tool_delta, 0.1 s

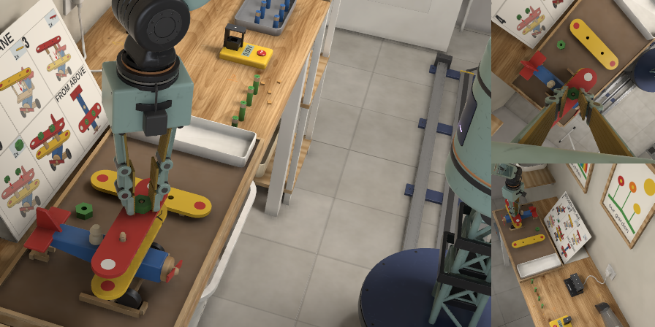R -64 892 999, 0 100 0, 94 0 33, 28. Camera 1076, 7 63 78, 99 -12 0

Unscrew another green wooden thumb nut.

R501500500500500459488
